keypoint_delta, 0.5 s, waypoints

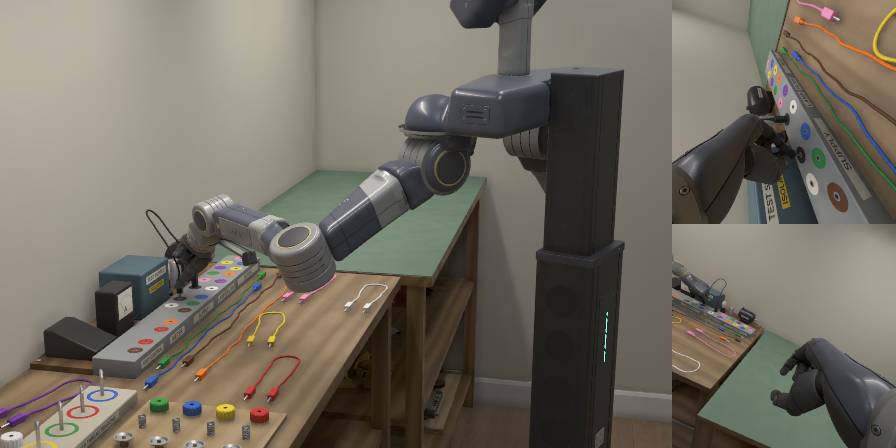R 265 439 2400, -39 91 -17, -91 -35 24, 14, tips 15 26 125, 15 67 125, 6 44 74, -10 40 66, -21 39 60. L -322 615 2002, -59 81 9, -16 -1 -99, 0, tips 12 -45 121, 15 -64 126, 7 -46 63, -10 -43 56, -22 -41 51. Base. Camera 681, 0 24 97, 100 0 0

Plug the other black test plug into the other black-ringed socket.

R500500500495498501504501499t500500500i500500500m500500500r500500500l500500500 L498522490504503492506504501t510464477i511550468m500500499r500500499l501501501 B500500500
